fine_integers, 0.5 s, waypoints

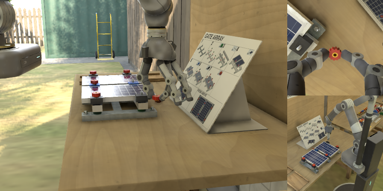R 581 -42 94, 1 -1 -100, 78 -63 1, 24, tips 0 -25 175, 30 101 173, 0 22 178, -30 100 174. Base. Camera 555 -1069 348, -2 97 -25, 100 1 -1
58104,-4249,9359,28295,13452,43,2360,0,-2489,17535,3034,10086,17326,0,2200,17783,-3034,9978,17382,0,0,0

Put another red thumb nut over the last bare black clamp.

54215,-3128,12215,17991,25685,52,896,0,-2092,17433,3034,10051,17344,0,1518,17576,-3034,9960,17395,13,3,0
